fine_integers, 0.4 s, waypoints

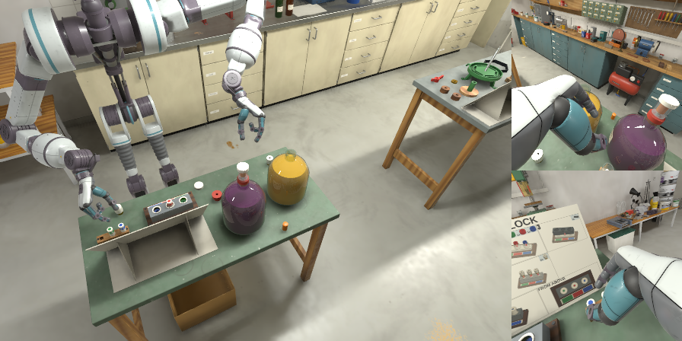R 519 -206 119, 44 48 -76, 74 -67 0, 22, tips 21 29 153, 22 88 155, 9 54 93. L 540 422 305, 53 -41 -74, -62 -78 -1, 23, tips 21 -27 154, 22 -88 155, 8 -54 93. Base. Camera 1442 -16 1185, -60 31 -74, 45 89 1
51944,-20576,11936,-24741,-11044,-9190,2193,2148,2862,15341,2242,8752,15529,896,5439,9285,53964,42195,30520,25847,-9017,9927,2345,2114,-2743,15353,2226,-8811,15497,814,-5445,9289,0,0,0

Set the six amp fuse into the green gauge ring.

52453,-24752,9499,-24834,-10919,-9251,2207,2156,2838,15343,2237,8765,15527,894,5438,9295,53967,42219,30507,25860,-9016,9919,2372,2101,-2757,15353,2225,-8840,15496,803,-5453,9307,10,-19,1
